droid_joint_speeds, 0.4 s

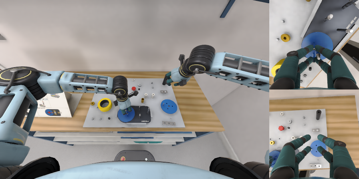R joints 103 63 -96 126 -106 80 -23, 479 -213 209, 43 -1 -90, -4 -100 -1, 16, tips 19 -16 131, 19 16 131, -19 16 131, -19 -16 131. L joints 89 31 -104 115 -97 76 -65, 377 59 66, 0 -1 -100, -87 -50 0, 0, tips 19 8 131, 19 -8 131, -19 -9 131, -19 8 131. Torso joints 742. Base. Head 0 52. Camera 129 -1 576, 62 0 -78, 0 -100 0

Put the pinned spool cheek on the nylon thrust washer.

[-0.06, 0.09, -0.03, -0.02, 0.03, -0.03, -0.10, 0.85, 0.000, 0.000, 0.000, 0.000, 0.000, 0.000, 0.000, 0.000, 0.000, 0.000, 0.000, 0.000, 0.00, 0.00, 0.00, 0.00, 0.00, 0.00, 0.00, 0.89, 0.000, 0.037, 0.009, 0.000, -0.053, 0.017, 0.000, -0.049, 0.016, 0.000, 0.049, 0.015, 0.000, 0.000, 0.000, 0.000, 0.00, 0.00]
